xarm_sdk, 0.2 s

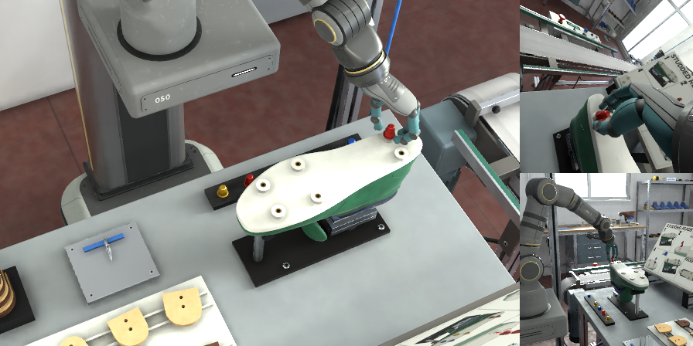R 476 211 204, -1 -1 -100, 83 55 -1, 22, tips 12 22 104, 20 57 105, 5 57 105. Base. Camera 1104 -370 1223, -51 29 -81, 44 90 5
arm.set_servo_cartesian([475.7, 210.8, 203.8, -179.3, 0.5, 123.6])
arm.set_gripper_position(229)
arm.move_thumb(12.3, 22.3, 104.2)
arm.move_index(20.0, 56.6, 105.1)
arm.move_middle(5.0, 56.6, 104.9)
base.move(0.0, 0.0, 0.0)

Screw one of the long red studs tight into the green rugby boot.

arm.set_servo_cartesian([476.8, 211.2, 204.8, -179.7, 0.1, 151.0])
arm.set_gripper_position(228)
arm.move_thumb(12.4, 21.6, 104.2)
arm.move_index(20.0, 56.7, 105.1)
arm.move_middle(5.0, 56.7, 104.9)
